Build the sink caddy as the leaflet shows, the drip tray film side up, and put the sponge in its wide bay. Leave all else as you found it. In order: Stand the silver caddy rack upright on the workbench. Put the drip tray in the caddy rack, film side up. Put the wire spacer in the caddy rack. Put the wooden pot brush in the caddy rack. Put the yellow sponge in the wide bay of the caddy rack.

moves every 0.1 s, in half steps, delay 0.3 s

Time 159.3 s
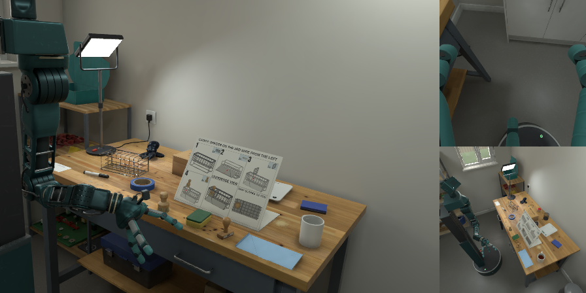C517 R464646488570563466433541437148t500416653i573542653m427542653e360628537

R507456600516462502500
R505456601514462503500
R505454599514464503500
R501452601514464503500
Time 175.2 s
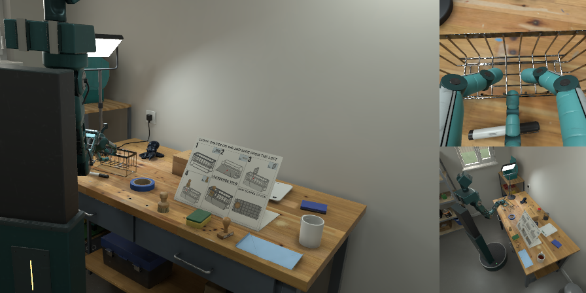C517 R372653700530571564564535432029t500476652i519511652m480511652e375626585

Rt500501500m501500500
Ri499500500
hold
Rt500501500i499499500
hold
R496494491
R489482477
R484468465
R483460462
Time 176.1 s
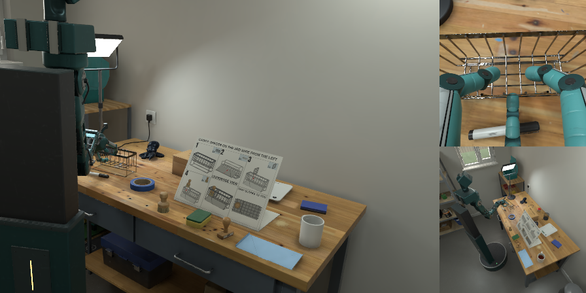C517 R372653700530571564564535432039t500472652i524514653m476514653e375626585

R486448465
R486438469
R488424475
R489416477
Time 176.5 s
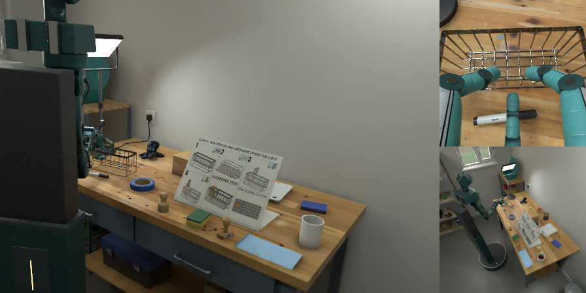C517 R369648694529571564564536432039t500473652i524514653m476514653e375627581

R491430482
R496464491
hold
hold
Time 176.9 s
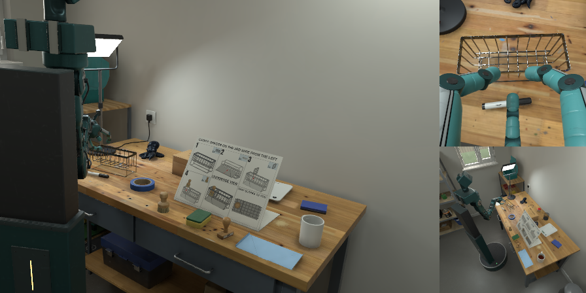C517 R367633688529571564564536432039t500473652i524514653m476514653e374627581

hold
hold
Rt500497501i502501501m498501501
Rt500484505i514508504m486508504
Rt500465505i532518504m469518504
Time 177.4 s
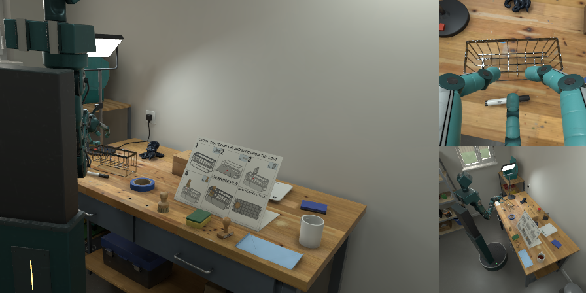C517 R366628687530571564564535432039t500473652i524514653m476514653e373627582

Rt500455500i542524499m458524499
Rt500461496i536521496m465520496
Rt500477495i521512495m479512495
Rt500489497
hold
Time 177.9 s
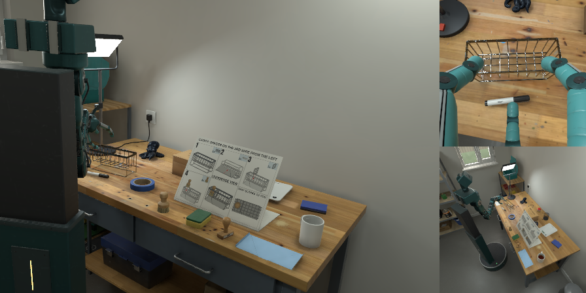C517 R366628687530571564564535432104t500439658i552530658m448530657e373627582

hold
hold
R526470518500504504500t500511500i496497500m505497500
R551442536497510510500t500513500i491495500m509495500
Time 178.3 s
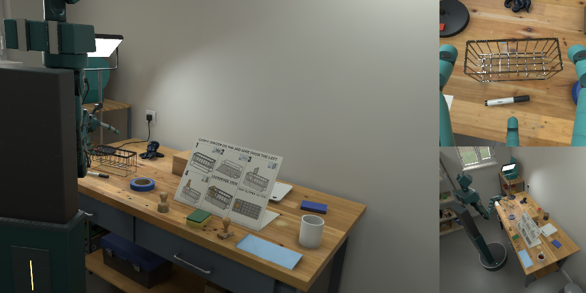C517 R366628687530571564564535432148t500416653i572542653m428542653e373627582

R565424545494512513500t500511500i490494500m510494500
R565428545491510514500t500507499i491495499m509495499
R565426545488506518500t500505500i491495500m509495500
R560430543486504518500t500505500i491495500m510494500
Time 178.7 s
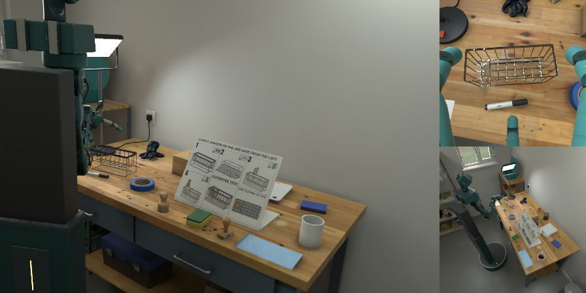C517 R371623690529572563561537430138t500424653i568539653m433539653e374625587

R538452526490502513500t500505500i490494500m510494500
R514480509t500507500i490494500m510494500
Rt500508500i490494500m510494500
Rt500508500i490494500m510494500
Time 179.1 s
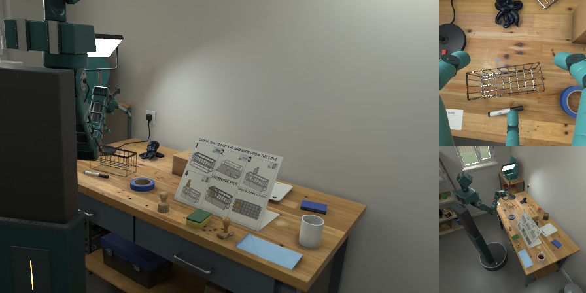C517 R382610698524579557553538424118t500432653i558533653m443533653e379615606

Rt500508500i490494498m510494497
Rt500508500i490494493m510494492
Rt500508500i490494488m510494487
Rt500510498i489494486m510494487
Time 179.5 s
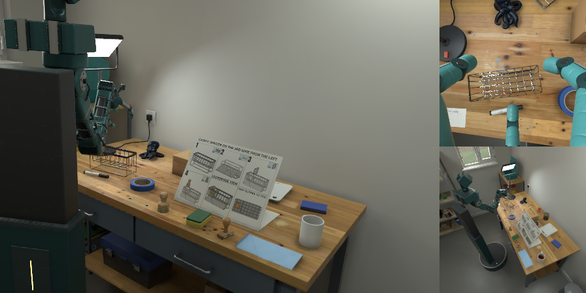C517 R386606700522581554551537423090t500442653i544525653m457525653e381613609

Rt500512493i490494491m510494492 B500500497
Rt500512489i491495495m509495496 B498500490
Rt500511487i492496499 B497500479
R504500499t500512490m505497499 B495500468
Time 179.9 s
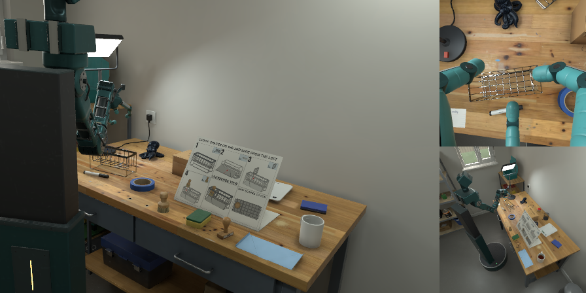C517 R386606700522581554551537423061t500452652i530517641m471517640e381613609

Rt500509495 B494500458
Rt500507498 B492500450
Rt500505500 B491500442
R502498499t500497502i499499499 B490501434
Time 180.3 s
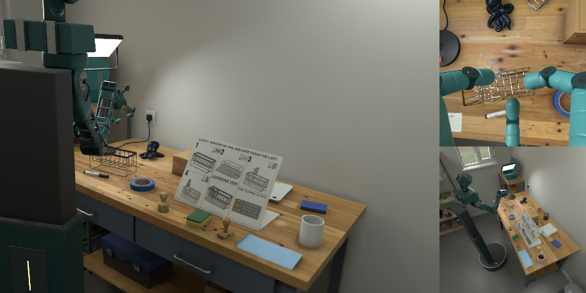C517 R393606698525581553548537420037t500468638i520512637m479512636e384613608

Rt500503500i500500499 B489501428
B488501423
B487501419
R501500497i500500501 B486501415
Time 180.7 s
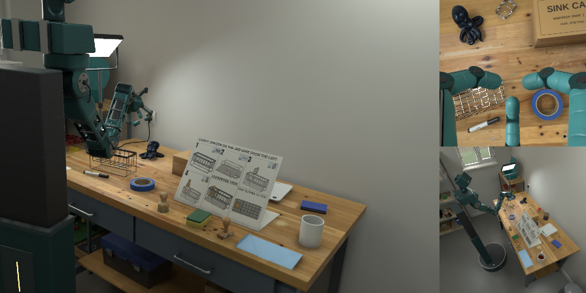C517 R418606690532581548534537414030t500475637i519511637m481511636e395613602

B486501413
R499500498500502500500 B486501413
B487501413
B487501415
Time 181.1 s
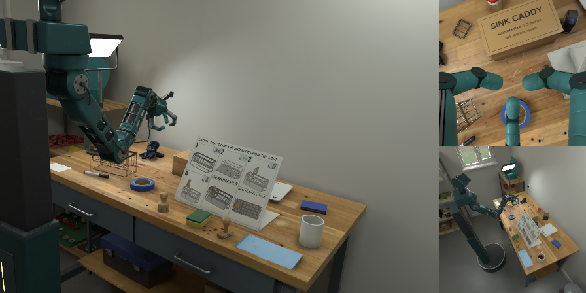C517 R451606672542581540514537408028t500478636i519511636m481511636e408613592

B487501418
B488501423
B489501428
B490501435
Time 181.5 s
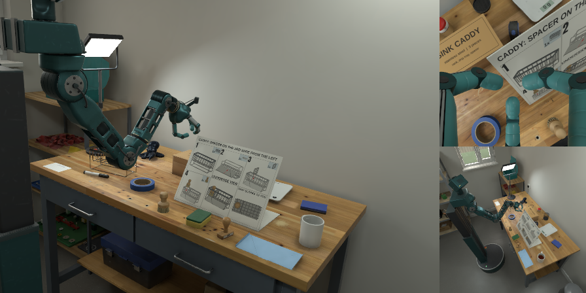C517 R477606648550581529493537407028t500478636i519511637m481511636e419613577

R499500503 B491501443
B492501452
B493500460
R499500503 B495500470
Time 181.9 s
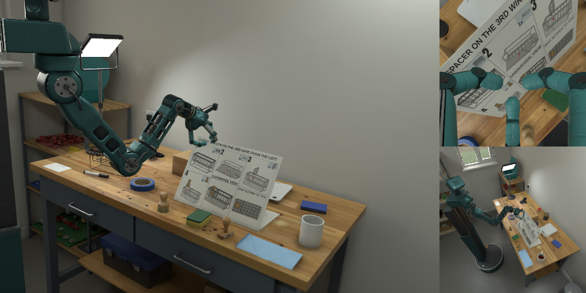C517 R499606616556581517472537412028t500478636i519511637m481511636e425613563

B497500480
R499500503500498500500 B499500490
R500500504 B503500495
B512500494
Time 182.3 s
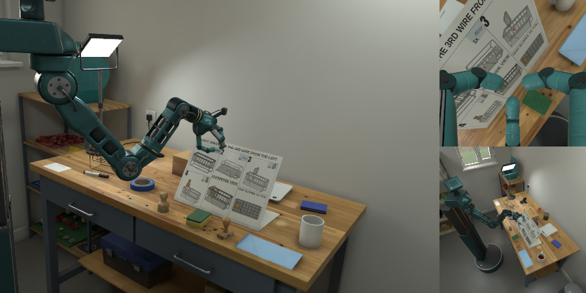C517 R507606598557581510462537416028t500478636i519511637m481511636e427613555

B524500488
R507504502 B535500482
B545499476
B554499470
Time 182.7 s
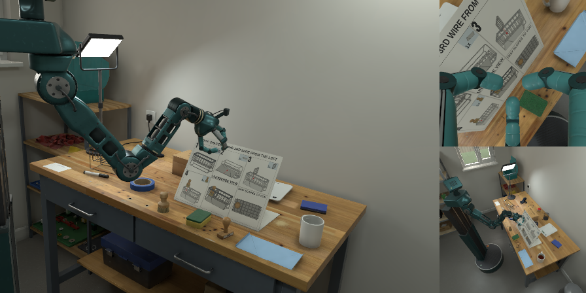C517 R509605596558581509460538416028t500478636i519511637m481511636e429613554

R506504500 B562498467
B567498465
B570498463
B571498462
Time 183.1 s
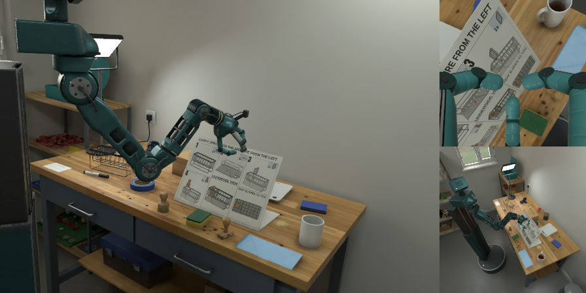C517 R530606593558581505455537419028t500478636i519511637m481511636e447613556

R501500497 B570498462
B568498463
B563498466
R497498499 B557498469
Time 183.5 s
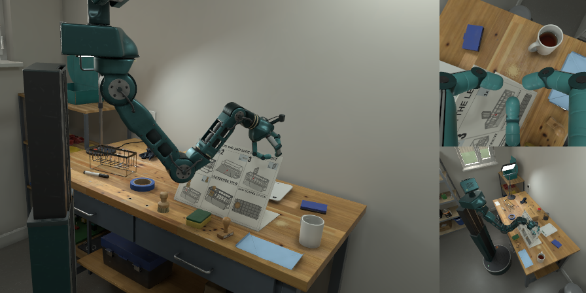C517 R563606587558581499447537424028t500478636i519511637m481511636e476613558

B548499474
B539499480
B528499486
R492496501 B517500491
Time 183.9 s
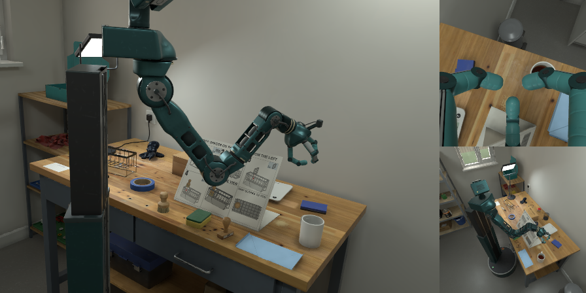C517 R590606577558582494440537429028t500478636i519511637m481511636e504613557

hold
hold
hold
hold
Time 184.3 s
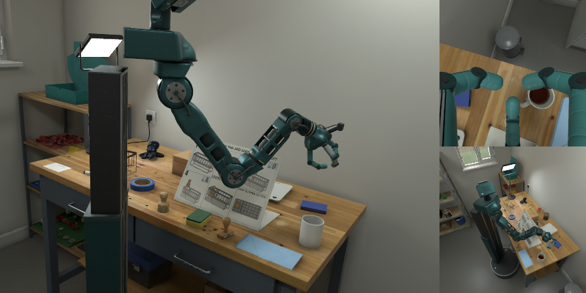C517 R607606571557582491436537433028t500478636i519511637m481511636e517613555

hold
hold
R503530469501504513500
R498556436499508526500
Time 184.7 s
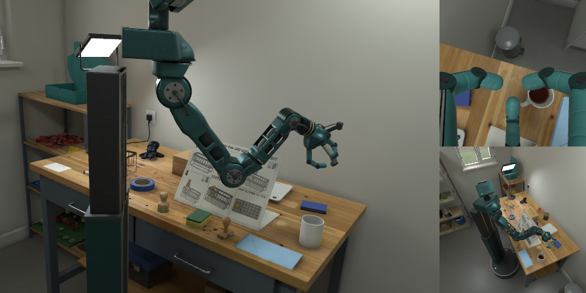C517 R606606571558581491436538433028t500478636i519511637m481511636e517613555

R496570418501510534500
R496572418502512533500
R493576421504514533500
R488580427504514533500
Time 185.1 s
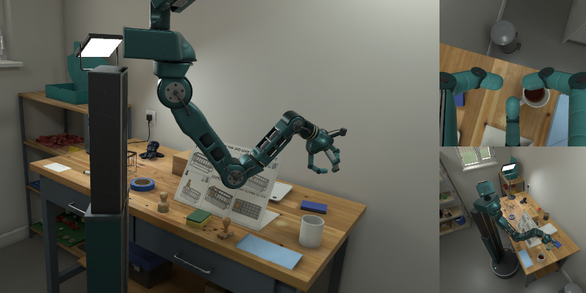C517 R606612565550586490432532434028t500478636i519511637m481511636e518613552

R481582435505514535500
R473582437505514535500
R468584442507514534500
R464588447509512533500
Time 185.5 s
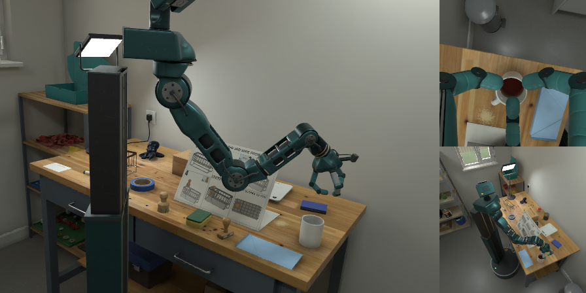C517 R605625550530595488422518441028t500478636i519511637m481511636e519612545

R458588454511512532500
R453588458511512532500
R449586462512512532500
R448580467513512527500
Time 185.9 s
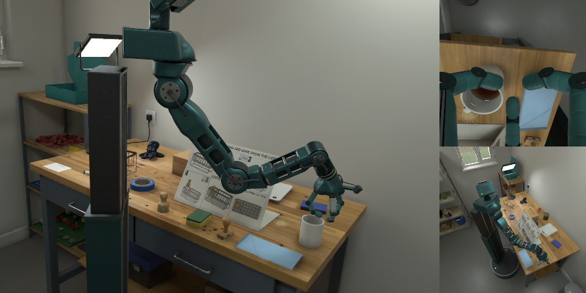C517 R598643538505599491414500449028t500478636i519511637m481511636e519612539

R464552480509508518500
R484520493
hold
hold
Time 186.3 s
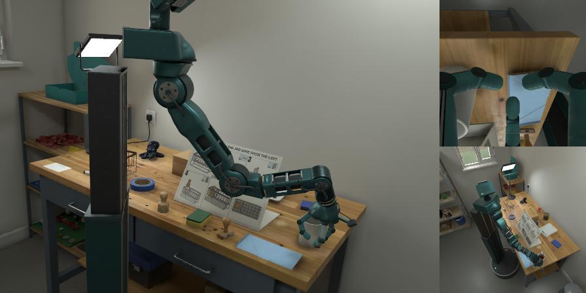C517 R586663529480598502412483457028t500478636i519511637m481511636e518612534

hold
hold
R492520501498498501500
R486540501
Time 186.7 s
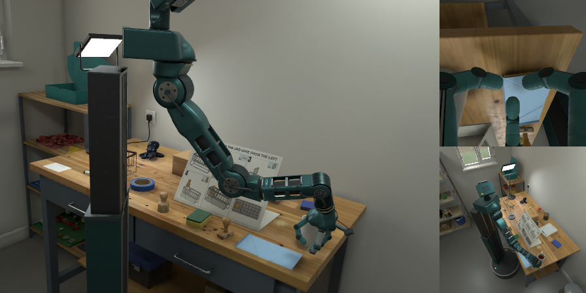C517 R584665528477597504412481457028t500478636i519511637m481511636e518612533

R482546503
R487538501499498498500
R492534501
R494528500
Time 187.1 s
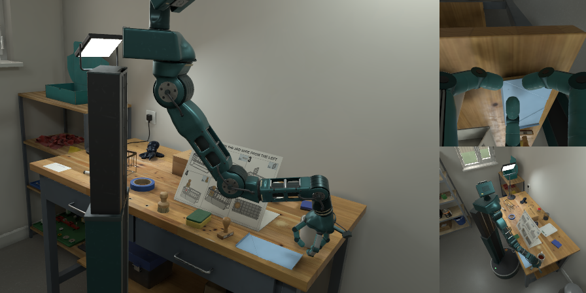C517 R583669529477597503412480457028t500478636i519511637m481511636e516613534

R498516501
R500506500
hold
Rm500500501
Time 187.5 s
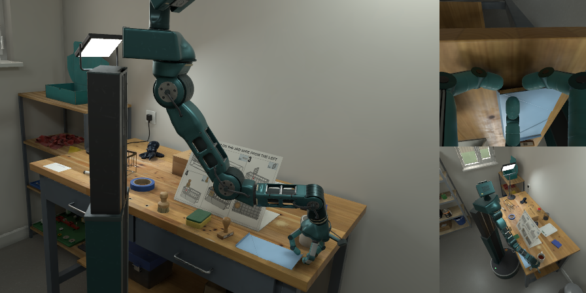C517 R581676529477597502412480456028t500478636i519511637m481511636e514615534

Rt500503500i497498500m501499501
Rt500505500i495497500m503498501
hold
Rt500504500i495497500m504498501
Rt500504500i495497500m504498501
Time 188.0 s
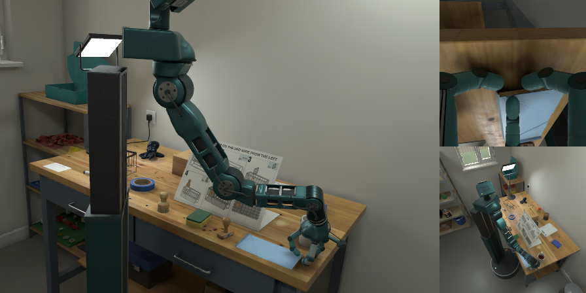C517 R581677529477597502412481456026t500479636i518510637m481511636e514615534

Rt500504500i495497500m504498501
Rt500504500i495497499m504498500
Rt500504500i495497499m504498501
Rt500504500i495497500m504498501
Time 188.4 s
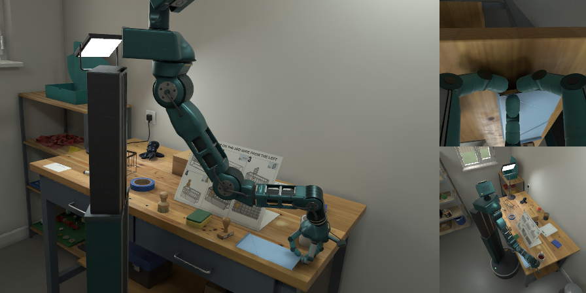C517 R581677529477597502412481456015t500485636i512507637m485509636e514615534

Rt500504500i496497500m503498501
Rt500505500i495497499m503498501
Rt500505500i494497499m503498501
Rt500505500m504498501
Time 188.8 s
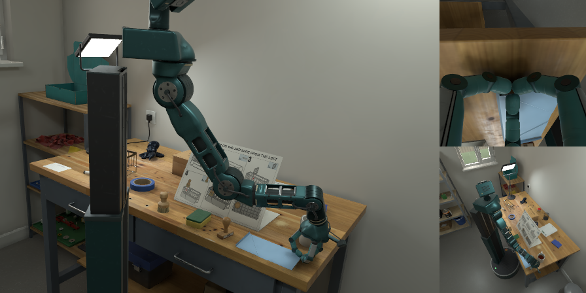C517 R581677529477597502412481456005t500490636i507504637m489506635e514615534

Rt500501499
Rt500505496i493496494m504498498
Rt500511491i485491486m512493491
Rt500517487i478488478m518489484
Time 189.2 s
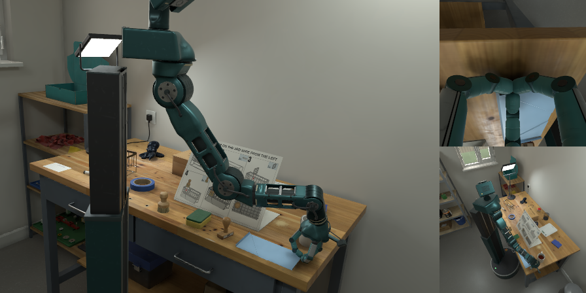C517 R581676529478597502412481456001t500492639i506503640m490506637e514615534

R500504500t500517485i477487476m520489482
R500494500501500502500
R500484500501500504500
R503472501504500505500
R501464502505500507500
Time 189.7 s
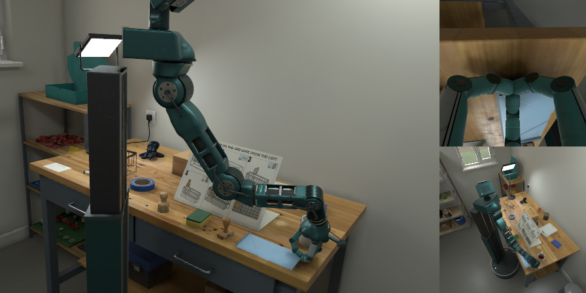C517 R581677529477597502412481456000t500494637i505503638m491505635e514615534

R498458501507502512500t500515487i479488479m517490485
R496456501508502516500t500517486i478487477m519489484
R498452501510500520500t500515487i479488479m517490485
R500450500509500522500t500514489i481489482m516491487
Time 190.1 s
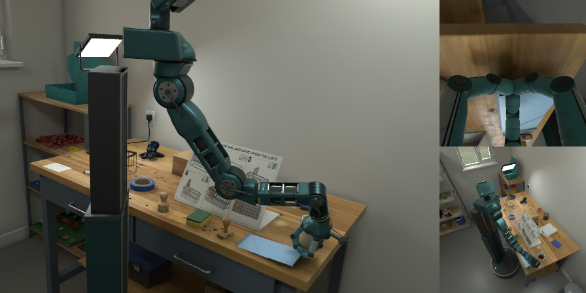C517 R581672529474597505413479455000t500494637i505503638m491505635e516614534

R502446499510502524500t500514488i480488480m517490485
R503446501508502527500t500516487i478488478m519489483
R503446501509502529500t500517486i478487477m520489482
R504446499508500527500
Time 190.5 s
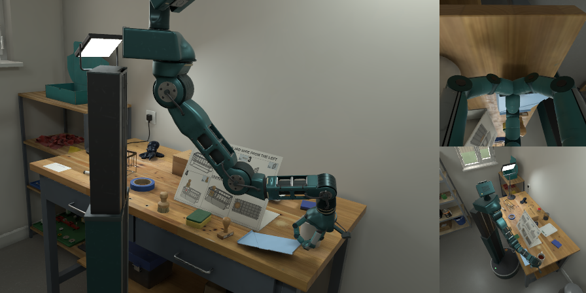C517 R580663529463592510416471454000t500494637i505503638m490506636e523608531

R501464497505500517500
hold
hold
hold
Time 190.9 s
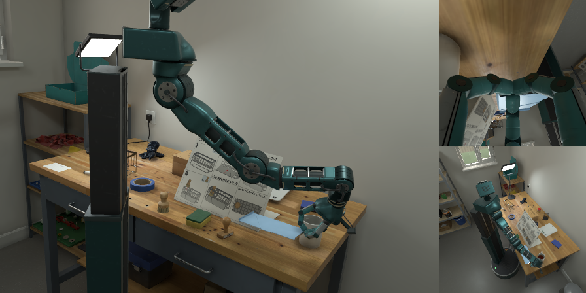C517 R580651530447583516422459453000t500494637i505503638m490506636e533596528

R495504493501484502500
R492510486501468502500
R491512482500460500500
R491512482500460500500
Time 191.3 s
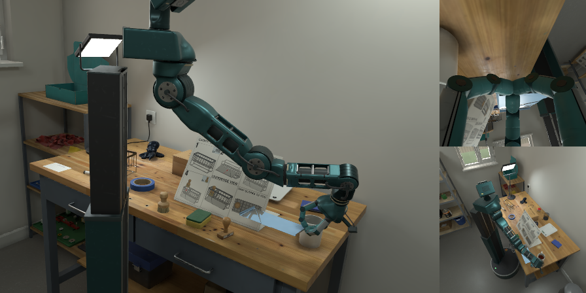C517 R580650529444581517423457453000t500494637i505503638m490506636e534593528

R491510482500460500500
R493508483501460502500
R496506484501460502500
R499502487500460500500
